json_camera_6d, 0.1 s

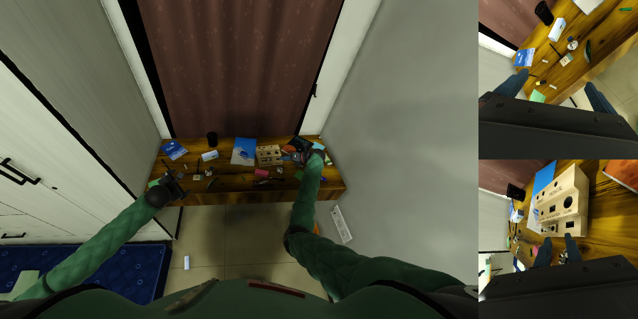R 285 -4 1105, -72 6 69, 69 14 71, 26. L -285 106 834, 5 -15 99, 57 82 9, 110. Base. Camera 912, 0 -65 -76
{"right": {"position": [0.285, -0.004, 1.105], "rotation": [0.054, -0.988, 0.146, 0.694, 0.142, 0.706], "gripper": 0.026}, "left": {"position": [-0.285, 0.106, 0.834], "rotation": [0.820, -0.558, -0.126, 0.570, 0.817, 0.091], "gripper": 0.110}, "base": [0.000, 0.000, 0.000]}

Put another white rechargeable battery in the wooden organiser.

{"right": {"position": [0.296, -0.003, 1.105], "rotation": [0.152, -0.950, 0.272, 0.684, 0.300, 0.665], "gripper": 0.026}, "left": {"position": [-0.285, 0.106, 0.834], "rotation": [0.821, -0.557, -0.126, 0.569, 0.817, 0.092], "gripper": 0.110}, "base": [0.000, 0.000, 0.000]}
